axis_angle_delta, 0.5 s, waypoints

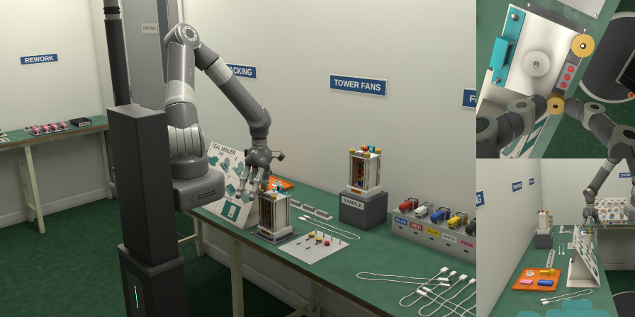R 427 56 197, 0 0 -100, -94 -33 0, 18, tips 0 -22 175, 30 123 158, 0 19 178, -30 119 162. Base. Camera -709 -1259 881, 59 75 -31, 78 -63 -4

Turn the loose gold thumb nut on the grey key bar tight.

position: 0.0 0.0 0.1; rotation: 0.00 0.00 -1.00 58.8; gripper: 0.2; thumb: 0.0 0.9 -0.3; index: 0.0 -1.5 1.2; middle: 0.0 -1.4 -0.5; ring: 0.0 -1.0 0.8
base: 0.0 0.0 0.0
